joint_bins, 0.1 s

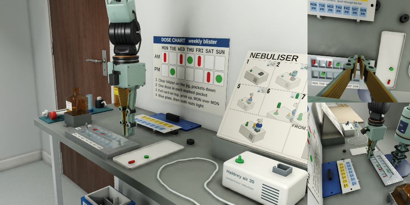R joints -26 50 115 -3 15 32, 655 300 54, 1 -1 -100, -4 -100 1, 8. Torso joints 219. Camera 49 -508 408, 65 72 -24, 74 -67 0

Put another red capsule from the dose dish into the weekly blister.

123 128 128 126 128 133 12 128
